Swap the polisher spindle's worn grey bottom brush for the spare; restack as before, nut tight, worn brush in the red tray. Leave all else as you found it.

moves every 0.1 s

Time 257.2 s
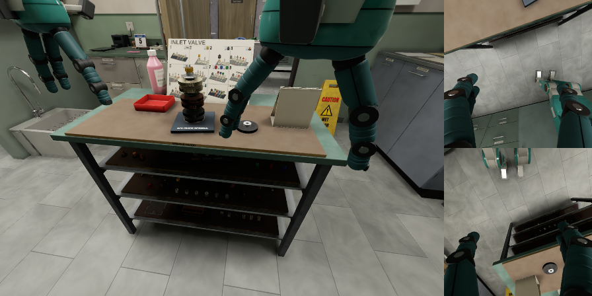C537 R516528290500600500412500548126t500425646i512574647m488574647e579457255 L431525326500600499588499452126t500575645i512426647m488426647e368458286

hold
B503502500
B511508500
B521515500
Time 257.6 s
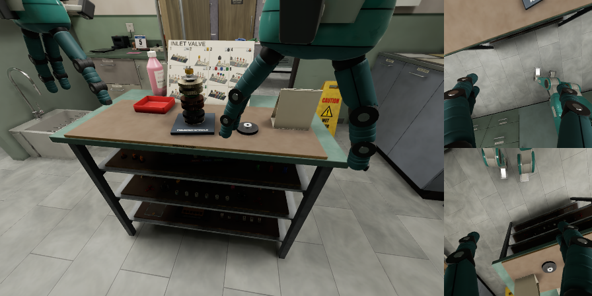C537 R516528290500600500412500548126t500425646i512574647m488574647e579457255 L431525326500600500588500452126t500575645i512426647m488426647e368458285

B530522500
B537528500
B542531500
B544532501
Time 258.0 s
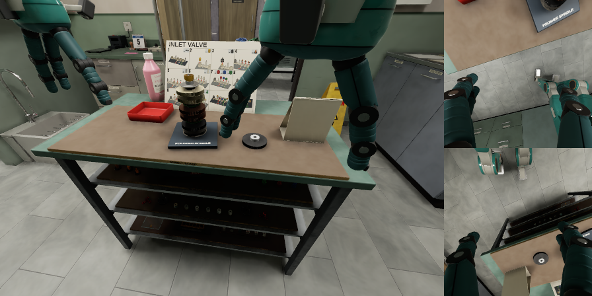C537 R516528290500600500412500548126t500425646i512574647m488574647e580457252 L431525326501600499588499452126t500575645i512426647m488426647e369458283

B543531501
B538528500
B532523500
B523517500
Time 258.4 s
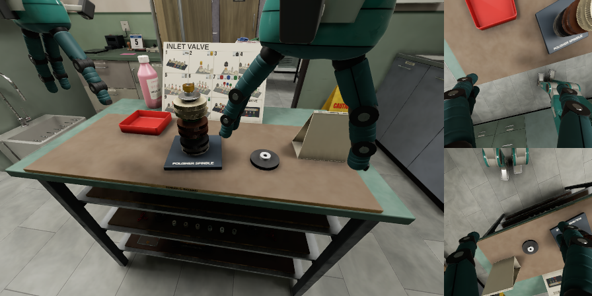C537 R516528290500600499412501548126t500425646i512574647m488574647e580457253 L431526326501600499588499452126t500575645i512426647m488426647e369458284

B513510500
hold
hold
Lt500497500i500503500m500503500 B500500500
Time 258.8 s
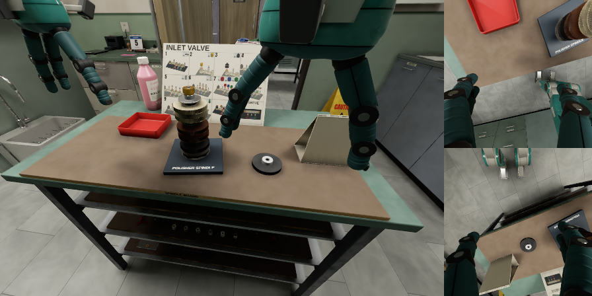C537 R516528290500600500412500548126t500425646i512574647m488574647e579457255 L431525326501600499588499452126t500575645i512426647m488426647e368458286

L500500500500499500500t500489500i500511500m500511500
Lt500488500i500512500m500512500
Lt500489500i500511500m500511500
Lt500492500i500511500m500511500
